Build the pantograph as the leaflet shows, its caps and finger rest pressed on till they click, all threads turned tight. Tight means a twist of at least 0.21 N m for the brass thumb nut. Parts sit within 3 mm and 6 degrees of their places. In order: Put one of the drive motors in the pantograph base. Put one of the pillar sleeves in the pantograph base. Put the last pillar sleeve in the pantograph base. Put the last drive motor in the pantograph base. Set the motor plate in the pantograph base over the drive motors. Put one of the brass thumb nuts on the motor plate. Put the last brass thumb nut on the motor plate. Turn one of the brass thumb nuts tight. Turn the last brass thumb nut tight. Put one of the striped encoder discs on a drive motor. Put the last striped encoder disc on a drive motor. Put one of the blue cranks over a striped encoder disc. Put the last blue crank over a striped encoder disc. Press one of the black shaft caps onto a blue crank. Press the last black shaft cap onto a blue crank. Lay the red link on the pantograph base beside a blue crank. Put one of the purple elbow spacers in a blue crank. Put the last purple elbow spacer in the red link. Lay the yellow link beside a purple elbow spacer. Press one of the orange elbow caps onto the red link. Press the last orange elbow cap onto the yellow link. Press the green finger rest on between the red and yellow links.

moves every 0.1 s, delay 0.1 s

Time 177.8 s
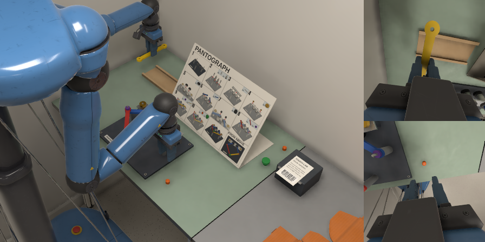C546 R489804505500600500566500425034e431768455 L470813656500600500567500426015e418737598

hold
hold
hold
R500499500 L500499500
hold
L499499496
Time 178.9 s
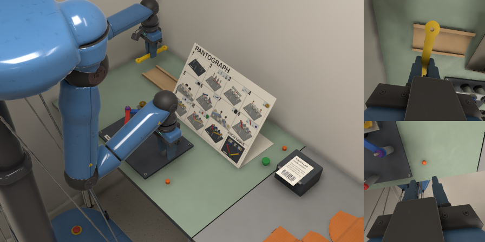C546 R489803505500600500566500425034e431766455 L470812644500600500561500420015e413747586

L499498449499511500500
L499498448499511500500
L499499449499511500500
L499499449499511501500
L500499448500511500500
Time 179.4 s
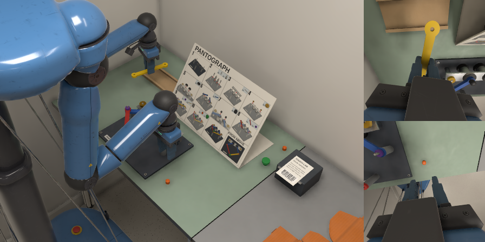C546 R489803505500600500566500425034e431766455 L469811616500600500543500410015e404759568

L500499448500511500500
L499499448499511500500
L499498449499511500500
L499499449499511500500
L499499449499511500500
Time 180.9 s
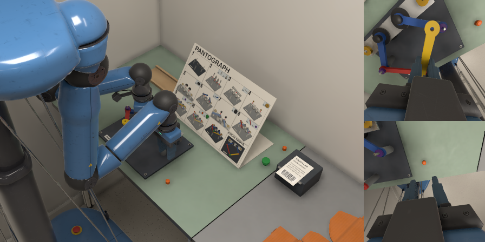C546 R489803505500600500566500425034e431766455 L468809543500600500491500400015e389766546

L500505487500503500500
L499508493
L500508498
L500505500
L500501500
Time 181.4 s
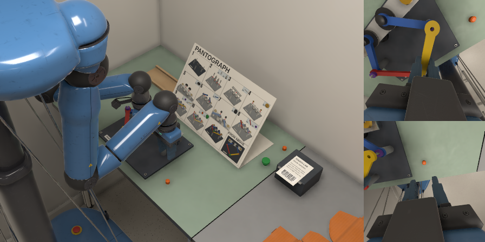C546 R489803505500600500566500425034e431766455 L468813539500600500487500401015e389766545

hold
hold
R500502500 L500502500499500498500
R500505500 L500506501499500496500
R499510500 L500507501
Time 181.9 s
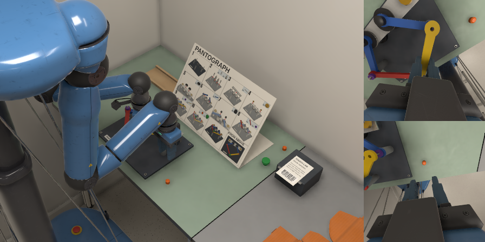C546 R489804505500600500566500425034e431766455 L468814539503600499487500401015e387766545

R500515500 L500505500
R500521499 L499503500
R500526499 L499503500500500501500
R500532500 L499502500500500502500
R500536500 L500503500501500503500
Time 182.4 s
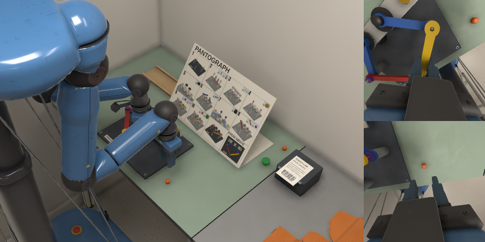C546 R489817505500600500566500425034e429765454 L467816539502600499487500401015e387766545

R499537500 L500505500
R500536499 L500506500
R500532499 L500507500
R500526500 L500506500
R499521500 L500503500
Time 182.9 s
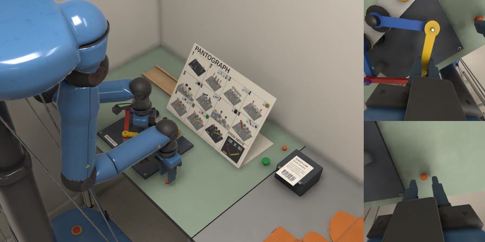C546 R489836505500600500566500425034e429765454 L467820539500600500487500401015e388766545

R500516500
R500510500
R500506500
hold
hold
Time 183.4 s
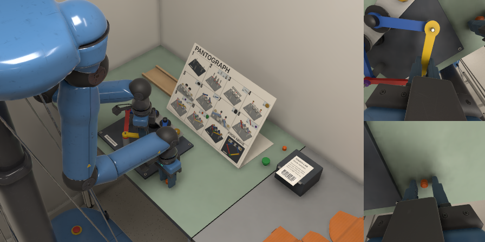C546 R489842505500600500566500425034e430766454 L467820539500600500487500401015e388766545

R500500500
hold
R500500500500500500466 L500500500500500500513
hold
hold
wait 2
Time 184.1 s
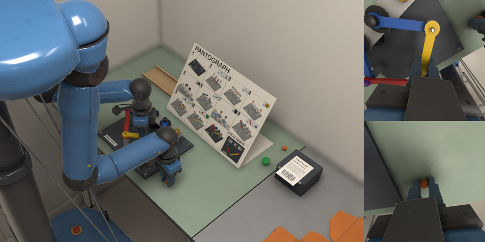C546 R489842505500600500566500425015e430766454 L467820539500600500487500401024e388766545

hold
R499498500 L500499500
R499493501 L500493500
R498487504 L498486502500499500500
R493477512 L489482513500495500500
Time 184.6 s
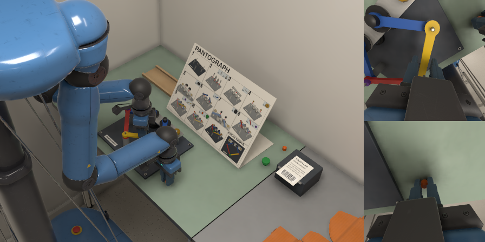C546 R489840505500600500566500425015e430765454 L467818539500600500487500401028e388766545

R488469520 L478481526500490500532
R484466527 L471486536500486500500
R482465532 L467492541500484500500
R482465534 L466495543500483501500
R481467534 L466496543500483501500
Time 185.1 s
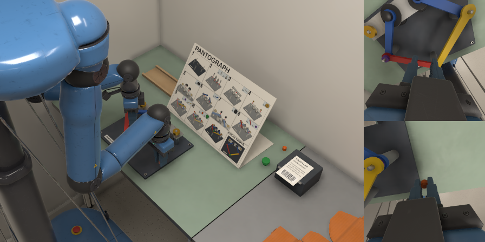C546 R481822519501600500567499425015e436766454 L454810556501600500511500401044e375767547

R480474537 L467495542500483500500
R478482541 L466495542501483500500
R476489544 L466495542501483501500
R475493545 L466495542501483501500
R475495545 L466495542501483501500
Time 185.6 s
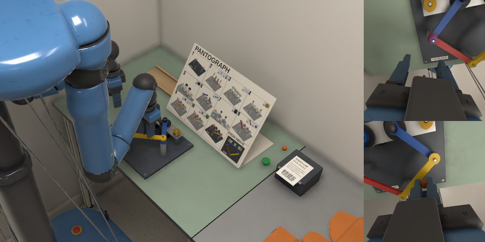C546 R468811543501600499566499425015e445767469 L433807582500600499545499411060e366767543

R475495545 L467495541500484501500
R476495545 L471496537500486500500
R477495542 L477497531501488500500
R481496534 L484498521501491501500
R486497525 L490498512501495501500
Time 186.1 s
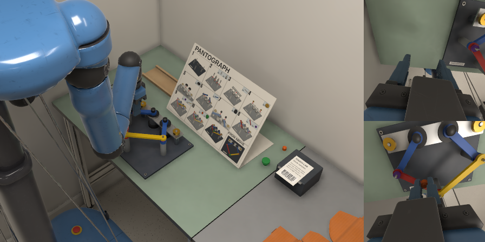C546 R456808565500600499567499425015e446765488 L420805599501600499564499424060e368767543

R490498518 L495499505
R492499515
R492500514 L500500500
R493502513
R496507509
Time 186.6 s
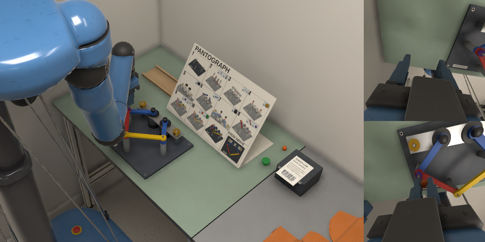C546 R451808574500600500566500425015e446762496 L418805601500600500566500425060e368767543

R498509504
R499506500
hold
hold
hold
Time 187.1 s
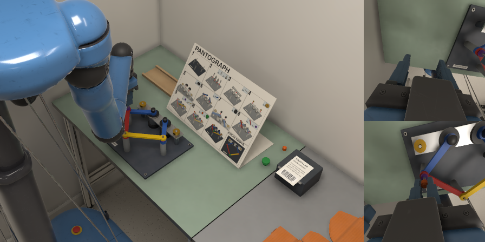C546 R450811576500600500566500425015e446762497 L418805601500600500566500425060e369767543

R500503500
R500506500
R500506500
R499506500
R499506500
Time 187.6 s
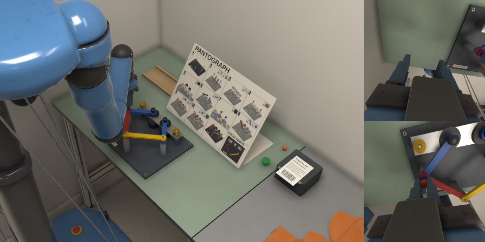C546 R450814576500600500566500425015e445762497 L418805602500600500566500425060e369767543

R500505500
R500506500
R500507500
R500507500
R500509499
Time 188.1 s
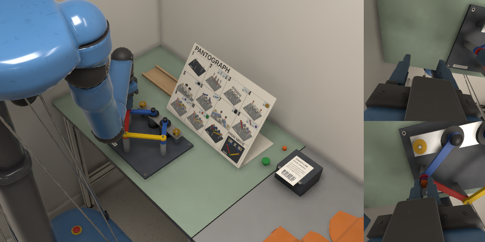C546 R450816576500600500566500425015e445762497 L418805601500600500566500425060e369767543

hold
L501500501
R500504499
R500501499
R500498499
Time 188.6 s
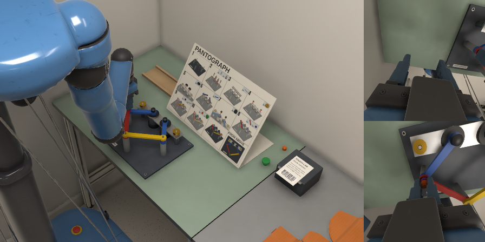C546 R450817576500600500566500425015e445762496 L418805601500600500566500425060e369767543

R500496499
R500496500
hold
hold
hold
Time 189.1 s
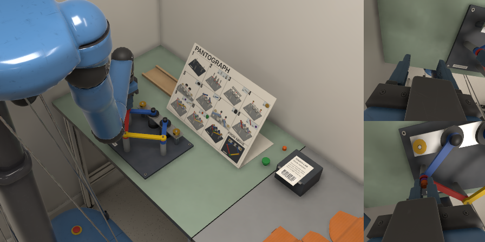C546 R450816576500600500566500425015e446762496 L418805601500600500566500425060e369767543

R500501500
R500504500500500500513
hold
R500501499
hold
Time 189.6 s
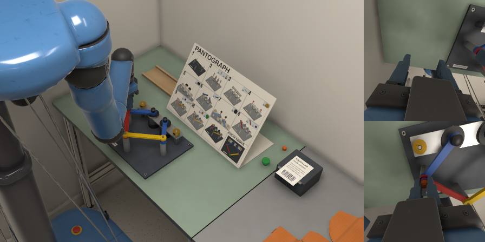C546 R450817576500600500566500425019e446762496 L418805601500600500566500425060e369767543

R500501500
L500500500
R500499500
R500493500
R501487498
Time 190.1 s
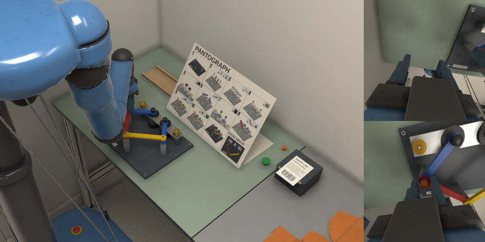C546 R450816576500600500566500425028e446762496 L418805601500600500566500425060e369767543

R506482489500499500500
R513480478500497500506
R521486468500496500500
R525493461500496500500
R527497457500496500500
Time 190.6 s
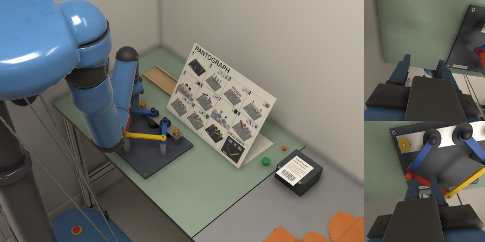C546 R460808560499600501571501429034e447766485 L418805601500600500566500425060e369767543

R527498457499496499500
R527498457499495499500
R527498458500495500500
R527498458500496500500
R527498457499496499500
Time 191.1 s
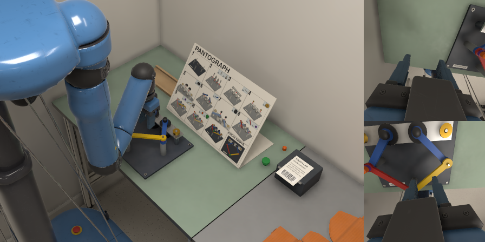C546 R475806537499600501577501436034e444767467 L418805601500600500566500425060e369767543

R527498457499495499500
R527498458499495500500
R527499458499496500500
R526499460499496499500
R522498465499496499500
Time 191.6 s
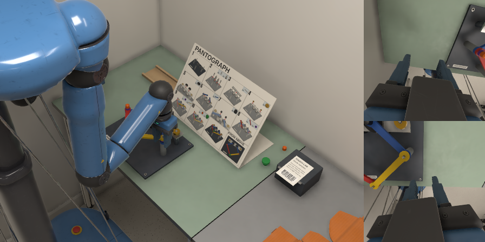C546 R489805514499600501582501443034e436767458 L418805601500600500566500425060e369767543

R518498471499497499500
R513499481500498499500
R508500489
R504500495
R501500498
